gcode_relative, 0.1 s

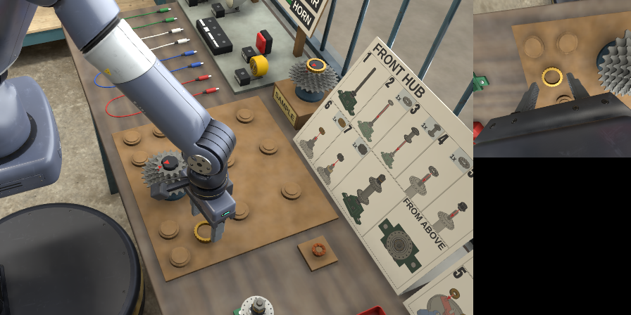R 397 -325 46, 0 0 -100, -20 98 0, 59. Base. Camera 213 -766 828, 30 56 -77, 92 -40 7

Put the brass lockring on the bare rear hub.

G91 G1 X0.1 Y0.7 Z-7.5
